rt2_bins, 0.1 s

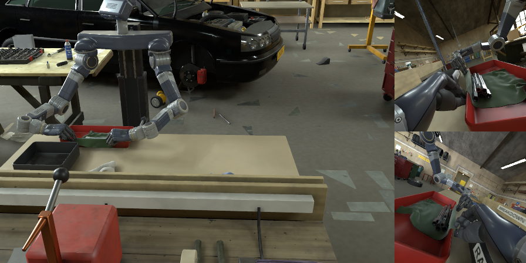R 484 -204 873, -18 55 -81, 10 83 54, 1, tips 15 39 126, 25 59 127, 6 51 128, -10 40 65, -21 39 59. L 492 -2 859, -24 -58 -78, -20 81 -55, 0, tips 15 -41 126, 24 -50 125, 7 -50 127, -10 -40 66, -21 -39 60. Base. Camera 2220 527 1744, -90 -5 -43, -5 100 -1

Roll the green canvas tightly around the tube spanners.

0 128 128 128 128 128 128 255 129 136 125 127 124 126 127 125 126 128 129 127 128 129 126 128 128 128 128 128 128 255 129 121 124 127 132 126 127 131 125 128 128 126 128 128 126 128 128 128
